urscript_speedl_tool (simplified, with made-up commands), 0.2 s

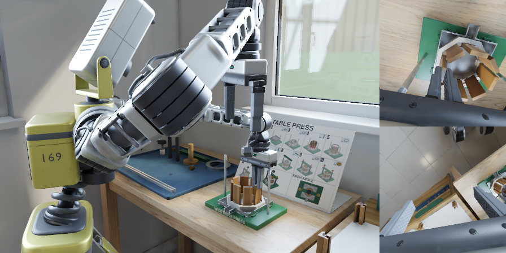R 106 131 639, 0 100 0, -29 0 96, 110. L 219 422 976, -1 100 -1, -67 0 74, 7. Base. Camera 535, 0 22 98, 100 2 0

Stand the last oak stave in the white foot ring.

right: speedl(in_tool([0.000, 0.000, 0.000, 0.00, 0.00, 0.00]), a=5)
right: rq_move(0)
left: speedl(in_tool([0.006, 0.002, 0.015, -0.01, -0.08, 0.00]), a=5)
left: rq_move(255)
set_base([0.000, 0.000, 0.00])
